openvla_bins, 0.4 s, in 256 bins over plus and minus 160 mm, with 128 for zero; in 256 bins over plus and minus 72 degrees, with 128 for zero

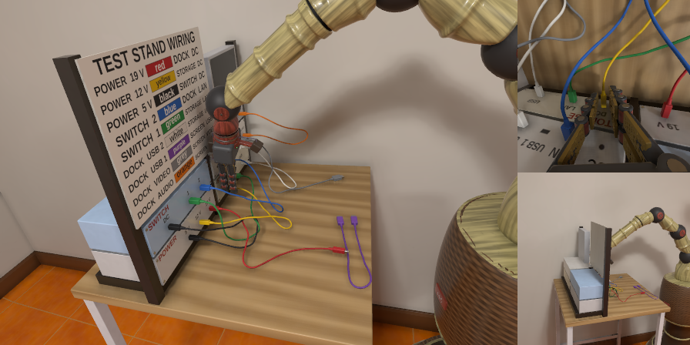R -81 30 950, 0 68 73, -22 72 -66, 20. Base. Camera 549, -10 -87 -48

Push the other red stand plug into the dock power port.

153 106 90 121 97 112 39 128 128 128
